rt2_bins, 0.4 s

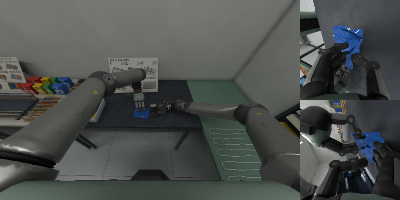R 565 27 833, 1 98 -21, 0 -21 -98, 19, tips 0 27 111, 23 64 147, 0 64 147, -23 64 147. L 590 63 798, -38 -14 -92, 92 0 -38, 0, tips 0 11 145, 23 -12 147, 0 -7 146, -23 -10 147. Base. Head 0 49. Camera 134 -1 1430, 66 0 -76, 0 -100 0

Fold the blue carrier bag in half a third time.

0 128 128 128 128 128 128 213 128 128 128 128 128 128 128 128 128 128 128 128 129 128 126 128 129 128 255 128 128 128 128 128 128 128 128 128 128 128 128 128 128 128 128 128
